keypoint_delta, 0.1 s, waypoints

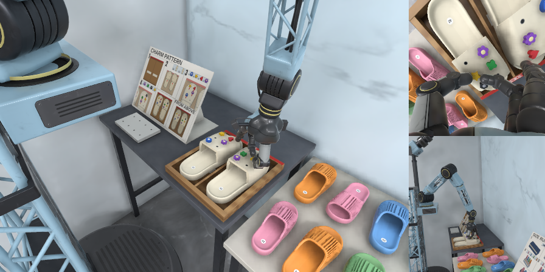R 165 530 577, -10 99 4, -9 -5 99, 14, tips 0 -21 158, 30 100 173, 0 16 160, -30 105 172. Camera 1399, 1 61 80, 100 -1 0

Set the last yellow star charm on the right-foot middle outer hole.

R499500499501500514503501486t500502499i500500500m500497499r500503498
